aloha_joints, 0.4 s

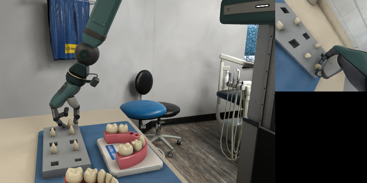R joints 18 79 76 -1 -23, 622 -181 949, -22 -17 -96, 97 1 -22, 12, tips 16 28 124, 15 67 125, 6 43 74. Torso joints 971. Base. Camera 660 630 1248, -31 -92 -24, -95 32 1
[0.313, 1.379, 1.329, -0.013, -0.399, 0.13, 0.016, 0.028, 0.124, 0.015, 0.067, 0.125, 0.006, 0.043, 0.074, 0.971, 0.000, 0.000, 0.000]

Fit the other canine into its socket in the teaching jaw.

[0.314, 1.380, 1.328, -0.014, -0.400, 0.06, 0.015, 0.033, 0.124, 0.015, 0.064, 0.125, 0.006, 0.043, 0.074, 0.971, 0.000, 0.000, 0.000]
